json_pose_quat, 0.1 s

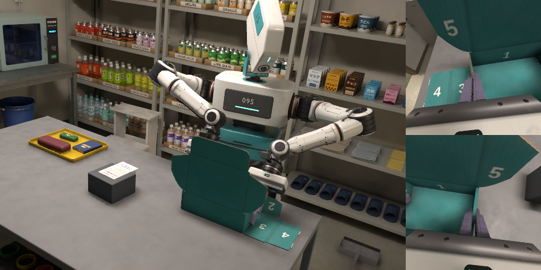R 559 -61 41, 43 -7 -90, -16 -99 0, 9. L 610 154 21, 70 -13 -70, -18 -98 0, 2. Base. Camera 1672 304 718, -89 -28 -37, -34 94 9
{"right": {"position": [0.559, -0.061, 0.041], "rotation": [0.017, 0.972, -0.079, 0.220], "gripper": 0.009}, "left": {"position": [0.610, 0.154, 0.021], "rotation": [0.035, 0.918, -0.084, 0.387], "gripper": 0.002}, "base": [0.000, 0.000, 0.000]}

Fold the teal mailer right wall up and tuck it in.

{"right": {"position": [0.558, -0.060, 0.025], "rotation": [0.015, 0.973, -0.074, 0.218], "gripper": 0.007}, "left": {"position": [0.611, 0.154, 0.020], "rotation": [0.035, 0.917, -0.085, 0.388], "gripper": 0.017}}
